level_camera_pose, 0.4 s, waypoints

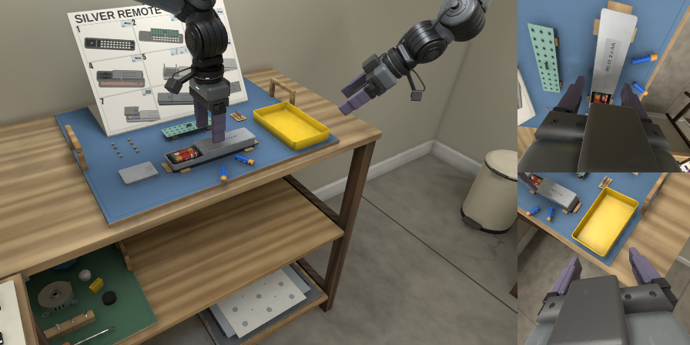R 232 403 851, -65 74 16, 24 1 97, 90. L -95 450 767, 0 100 0, 56 0 -83, 69. Base. Camera 530, 2 60 80, 100 -4 0
R558601463435574516524501597090 L476613442500600500556500417069 B500500500

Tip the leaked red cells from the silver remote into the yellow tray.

L495614453500600500556500417072
